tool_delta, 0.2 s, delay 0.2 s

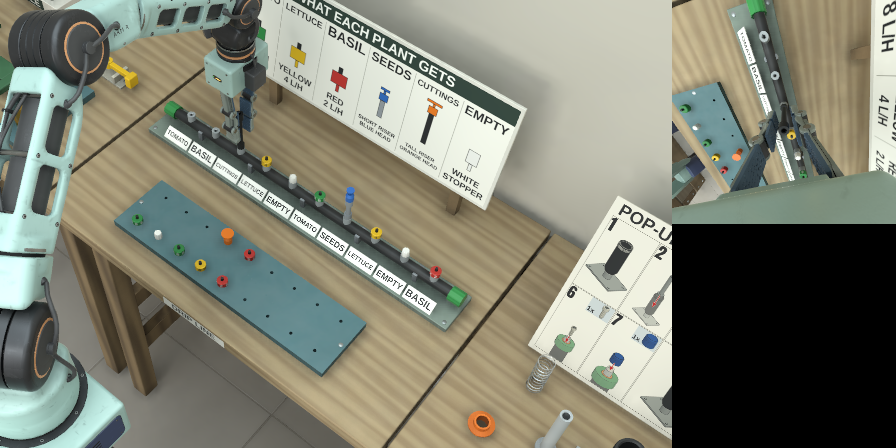R -106 1180 1058, 0 100 -1, 61 0 79, 24. Base. Camera 1290, 5 81 58, 100 -6 0

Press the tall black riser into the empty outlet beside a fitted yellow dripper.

R500500536 B500500500
